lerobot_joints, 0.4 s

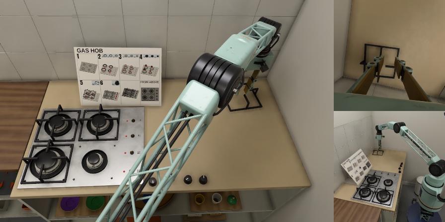R joints 37 61 45 0 75 -46, 864 -633 109, -1 2 -100, -16 99 2, 42. Torso joints 101. Camera 30 -201 1005, 61 -4 -79, -3 -100 3
{"j1.pos": 37.3, "j2.pos": 61.1, "j3.pos": 45.2, "j4.pos": 0.4, "j5.pos": 75.1, "j6.pos": -46.4, "grip.pos": 24, "t1.pos": 101.0}

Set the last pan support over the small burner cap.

{"j1.pos": 38.4, "j2.pos": 65.8, "j3.pos": 36.5, "j4.pos": -0.1, "j5.pos": 77.8, "j6.pos": -47.3, "grip.pos": 24, "t1.pos": 101.1}
